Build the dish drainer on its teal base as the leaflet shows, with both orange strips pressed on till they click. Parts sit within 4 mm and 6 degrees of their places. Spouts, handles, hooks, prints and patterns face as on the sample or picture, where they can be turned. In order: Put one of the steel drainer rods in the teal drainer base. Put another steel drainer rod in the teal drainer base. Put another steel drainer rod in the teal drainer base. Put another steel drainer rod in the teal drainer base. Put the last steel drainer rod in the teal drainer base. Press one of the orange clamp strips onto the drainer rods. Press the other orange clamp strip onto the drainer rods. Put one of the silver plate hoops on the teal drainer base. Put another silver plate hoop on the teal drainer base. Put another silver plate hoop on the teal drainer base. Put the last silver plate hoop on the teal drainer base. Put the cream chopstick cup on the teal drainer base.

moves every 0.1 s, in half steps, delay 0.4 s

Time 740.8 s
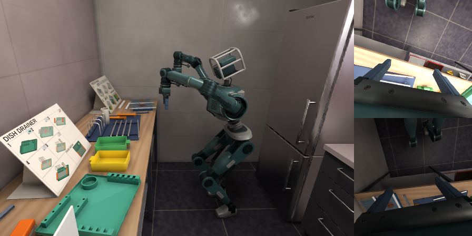C520 R502574651499600501516501401110e542538712 L482596562499600500515500401110e542554519

hold
R500496500 L500496500
R500484500e500484500 L500484500e500484500
R500468500e500466500 L500468500e500466500
R500456500e500458500 L500454500e500456500
R500448500e499456497 L500448500e501456503
R500452500e499458497 L500452500e499458502
R500458500e500460500 L500458500e500460500
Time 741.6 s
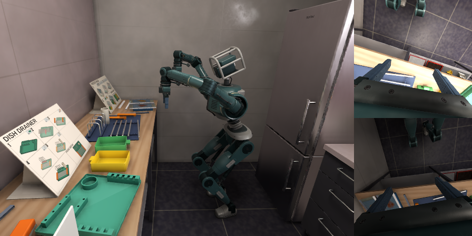C520 R502570651499600501515501401110e542534711 L482592562499600500515500401110e543550519

R500462500e500460500 L500464500e500460500
R500462500e500460500 L500462500e500460500
R500462500e500460500 L500462500e500460500
R500462500e500460500 L500464500e500462500
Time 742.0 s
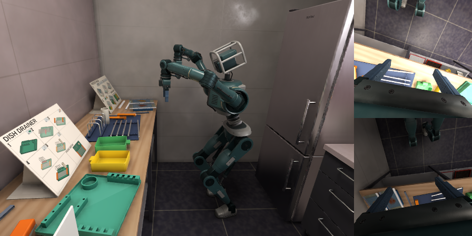C520 R502560651499600501516501401110e542527711 L482583562499600500515500401110e542543519

R500472500e501464503 L500472500e499464497
R500486500e499476504 L500486500e499478497
R500498500
hold
